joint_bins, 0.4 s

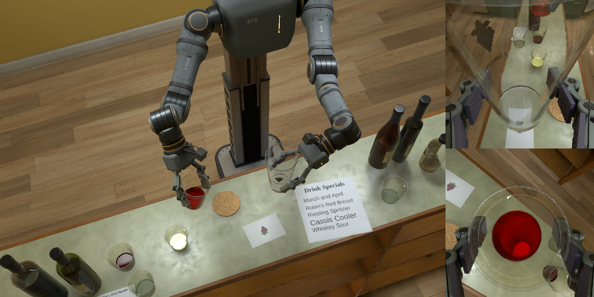R joints 59 32 80 37 -106 -42, 662 -398 1405, 58 11 -81, 55 -78 29, 76. L joints 68 -17 43 55 -79 118, 684 -161 1392, 14 -92 -35, -99 -15 0, 70. Torso joints 942. Camera 1261 -418 2504, -54 10 -83, 30 95 -8

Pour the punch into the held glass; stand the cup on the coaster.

168 89 97 89 117 102 180 128 128 128 128 128 128 141 128
